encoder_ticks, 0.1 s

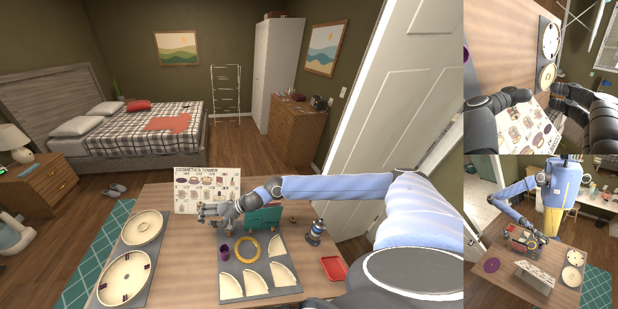R joints 42 68 -68 131 -28 -15 59, 586 -144 239, 39 70 -60, 19 57 80, 28, tips 0 -26 159, 15 25 160, -15 25 160. Torso joints 878. Head -26 34. Camera 118 -64 914, 75 -35 -56, -43 -90 -2
2522,2823,1272,3541,1734,1880,2718,28,0,-26,159,15,25,160,-15,25,160,878,1757,2437

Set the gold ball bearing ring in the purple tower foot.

2571,2826,1229,3539,1717,1890,2673,28,0,-26,159,15,25,160,-15,25,160,877,1758,2437
